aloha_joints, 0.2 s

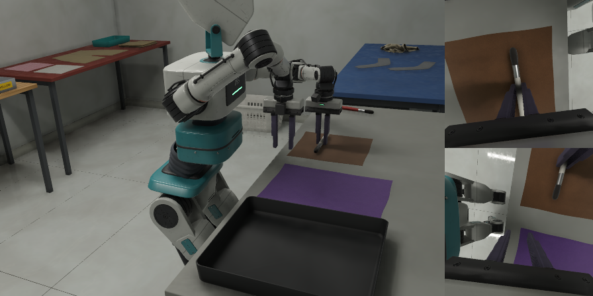R joints 126 10 -111 115 -61 64 4, 311 2 75, 0 0 -100, 100 -4 0, 44. L joints 75 48 -71 114 84 -101 -31, 414 207 20, 0 0 -100, -100 7 0, 15. Torso joints 302. Base. Camera 638 -1414 661, -34 86 -38, 94 35 -4
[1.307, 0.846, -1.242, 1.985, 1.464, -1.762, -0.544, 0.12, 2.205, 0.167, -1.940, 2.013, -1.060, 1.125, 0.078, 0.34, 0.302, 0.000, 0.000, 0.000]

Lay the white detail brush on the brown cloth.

[1.298, 0.847, -1.245, 1.989, 1.453, -1.752, -0.543, 0.21, 2.207, 0.167, -1.949, 2.022, -1.065, 1.113, 0.118, 0.34, 0.302, 0.000, 0.000, 0.000]
